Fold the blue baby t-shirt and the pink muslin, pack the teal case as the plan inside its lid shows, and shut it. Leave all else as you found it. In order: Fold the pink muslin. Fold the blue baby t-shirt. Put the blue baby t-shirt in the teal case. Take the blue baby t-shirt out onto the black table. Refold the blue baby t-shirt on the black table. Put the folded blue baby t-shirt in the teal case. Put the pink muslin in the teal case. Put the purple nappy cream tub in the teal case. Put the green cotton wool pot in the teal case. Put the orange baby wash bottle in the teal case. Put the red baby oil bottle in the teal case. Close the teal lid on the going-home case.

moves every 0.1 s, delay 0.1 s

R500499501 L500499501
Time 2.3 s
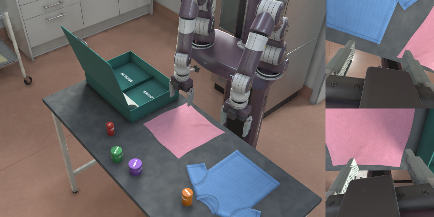C541 R518792596500600499424500565094e527670621 L569772527500600500424500565094e594663567

R496496506499501501500
R490492513499502501500
R482486522498503502500
R474481528497505503500
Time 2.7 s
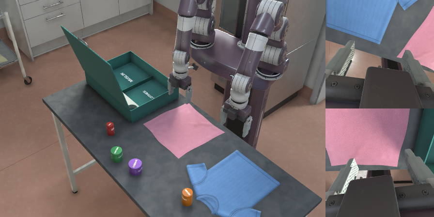C541 R514789601498600498426500567094e526667626 L569772526500600500424500565094e594663567

R471478532497506504500
R470478534498506504500
R470478534498506504500
R469477534498506504500
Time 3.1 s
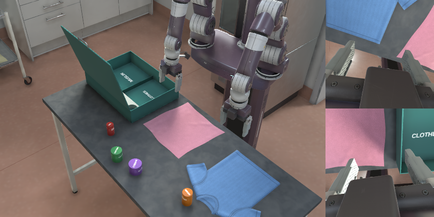C541 R501780614493600493432500573094e524660641 L569772527500600500424500565094e594663567

R469477534498506504500
R470478534498506504500
R469478534498506504500
R469477535498506504500
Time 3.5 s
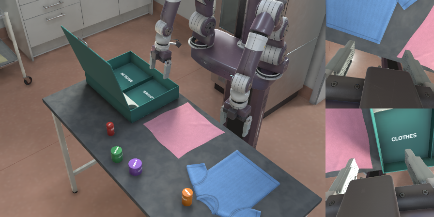C541 R489771628488599489438501578094e526655654 L569772527500600500424500565094e594663567

R469477535498506504500
R469477535498506505500
R473481530499506504500
R480486523499504503500
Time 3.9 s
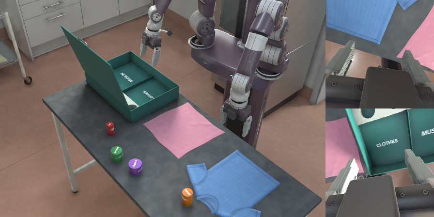C541 R476762641481597486444501583094e530653662 L569772527500600500424500565094e594663567

R489491514500503502500
R495495507
hold
hold
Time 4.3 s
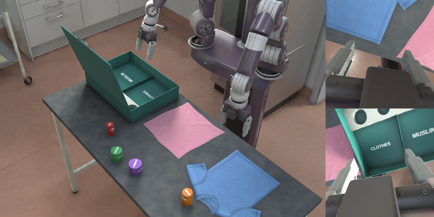C541 R473760645480597487447500585094e530652663 L569772527500600500424500565094e594663567

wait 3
R501499501
hold
hold
R498497502497499503500
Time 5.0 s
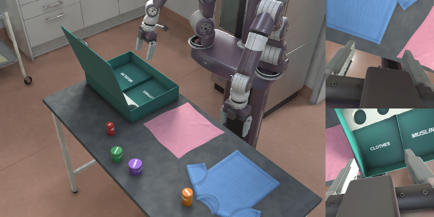C541 R473760645479597487447500585094e530652663 L569772527500600500424500565094e594663567

R493495504495498506500
R489493506493497510500
R487492507491497512500e507502506
R485491508491497513500e507503506
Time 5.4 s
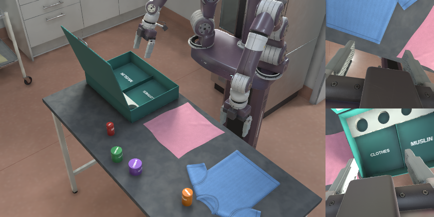C541 R468757647468592477444502583094e533653665 L569772527500600500424500565094e594663567

R484490508491497513500
R484490508490497514500e507509505 Le501500501
R484489508490497514500e502507505 Le500498500
R485489508491497514500e497506505 Le500499499
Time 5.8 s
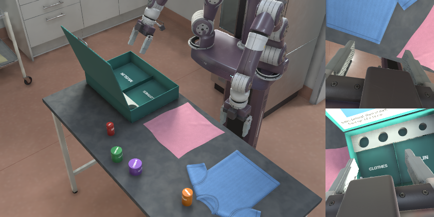C541 R462753650454580463440502580094e535656667 L569772527500600500424500565094e594663568

R485489508491497514500e494506506 Le500499499
R488491506493498512500e492504505
R492493505495498508500e493502504
R497496503498499504500e496501502
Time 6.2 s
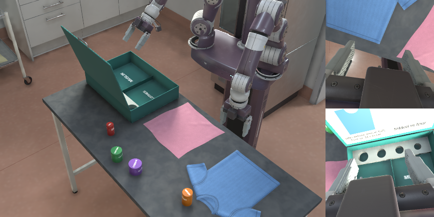C541 R456750653443568453437501577094e532658669 L569772527500600500424500565094e593663567

Re499501500
hold
R501500500
B499500499
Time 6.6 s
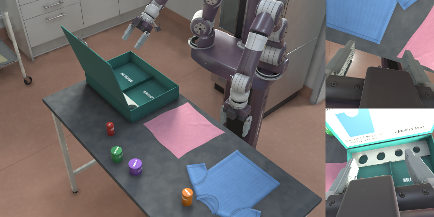C541 R456750653443567453437500577094e532658670 L569772527500600500424500565094e593663567

B493501489
B483502471
B473503455
B469504448
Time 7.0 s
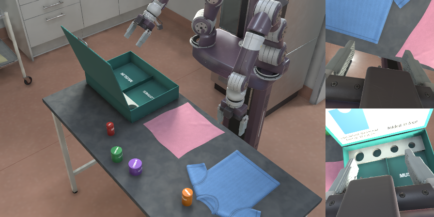C541 R461750666439567458442500582094e538658678 L564772532501600501429500570094e593663572

B471504452
B479502466
B490501484
hold
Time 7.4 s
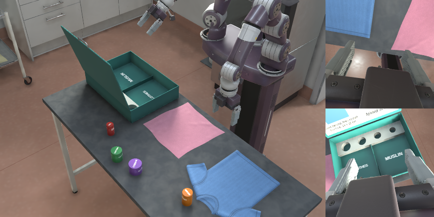C541 R472749687435567463451500587094e548658689 L561771543500600500436500577094e591663578

hold
hold
hold
hold
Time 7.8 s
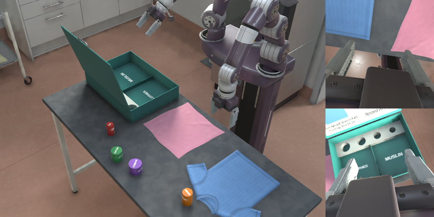C541 R471750686435567464451500587094e548658689 L560772542501600500436500577094e591663578

hold
hold
hold
B500505500
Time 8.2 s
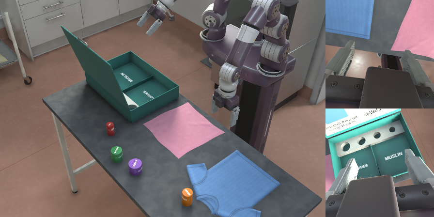C541 R471750686435567464451500587094e548658689 L560772542500600500436500577094e591663578

B500518500
B500534500
B500546501
B500549501
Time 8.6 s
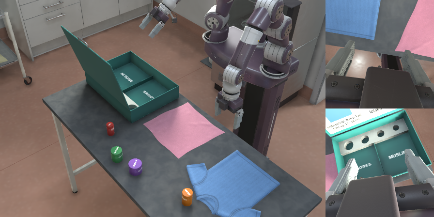C541 R478750677435567463451500587094e557658679 L567772533501600500436501577094e599663568

B500544501
B500530500
B500513500
hold
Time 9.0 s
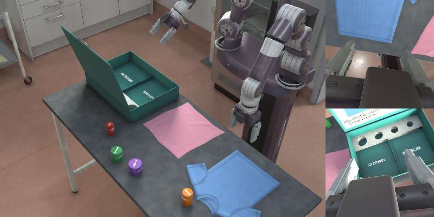C541 R488749664435567464451499587094e564658670 L577772521500600501436499577094e608663558

hold
hold
hold
hold
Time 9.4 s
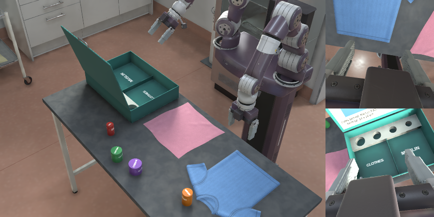C541 R487750667435567463451500587094e564658670 L576772523501600500436500577094e608663558

hold
hold
hold
R500497501 L500496501
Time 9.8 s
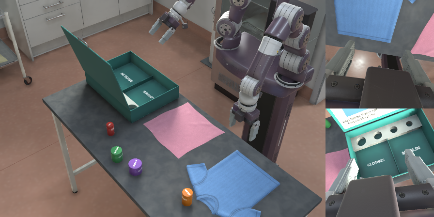C541 R487750666435567463451500587094e564658669 L576772522500600500436500577094e608663558

R501489500e500491500 L501490500e500491500
R502481500e500482500 L502481500e500482500
R502475500e501477500 L502475500e501477500
R501473501e503477499 L501474500e501477501
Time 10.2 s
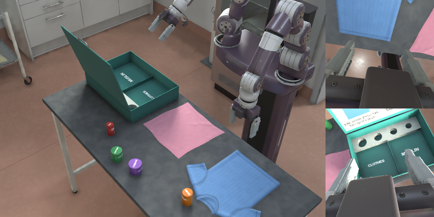C541 R487743666435567463451500587094e565651669 L576765522500600500436500577094e608656559

R501475501e502477499 L500475501e501478501
R501480500e498479501 L501480501e499479499
R501489500e495485502 L501489500e497485497
R500496500
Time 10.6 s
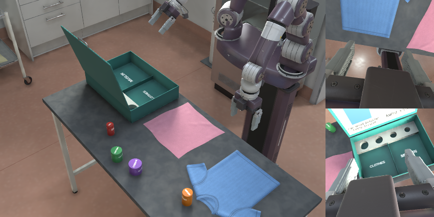C541 R487735666435567463451500587094e564643669 L576757522500600500436500577094e608648558

hold
hold
L501498501
hold
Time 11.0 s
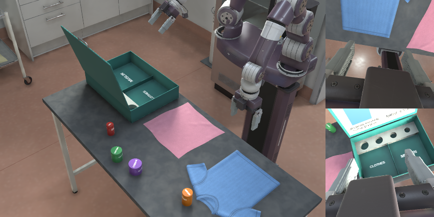C541 R487735666435567463451500587094e564643670 L576757522500600500436500577094e608648558

R503503496501500498500 L499502505
R505510488502499495500e496498498 L497507511500500500494
R507518478504499491500e488495497 L494512519e496501501
R509525470506499488500e481494494 L491516525500501500497e495503503
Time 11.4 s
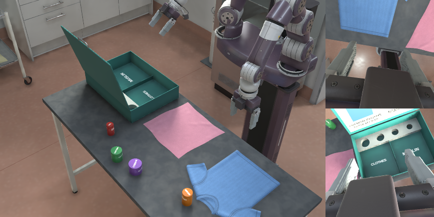C541 R488739661441572465450501587094e562642669 L575760527500600500436500577088e606648559

R511529466507498486500e480498491 L490519529e488507507
R512529466506498486500e479502488 L490519530500501500496e486507507
R512529465506498486500e474505485 L490519531e484507508
R512529465506498486500e484503490 L490519531500500501496e482507507
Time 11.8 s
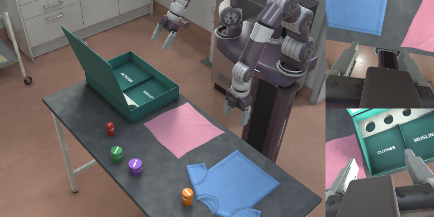C541 R493752646457586472449502586094e552642663 L570768539501600500437501578081e599651562

R511528465506498486500 L490519531
R509527465506498488493 L490520531501501501496
R506527464505498490500 L489519530
R503528464504498493493e467514467 L489520530501501500497e490507506
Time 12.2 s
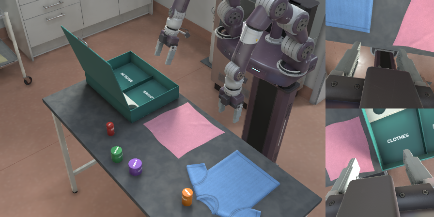C541 R496764632474594480447504585087e540647652 L565777552501600500438501578073e591655566

R502527464503499495500e480510481 L490519530e480513513
R501526464502499497495 L490519531500501501496
R500521469502499498500 L493516527
R500513478502499498500 L495510518
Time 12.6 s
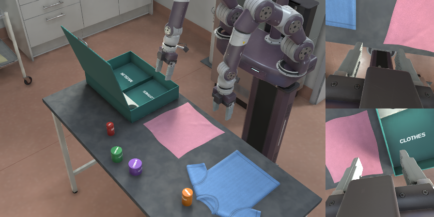C541 R496775617480597484446502584076e532656639 L561785564500600499439501579066e583661572

R500509485501499498500 L496507513
R500508486500499498500 L496507512
R500508486500499499500 L497507512
R500509487501499499494 L497506511500500500496
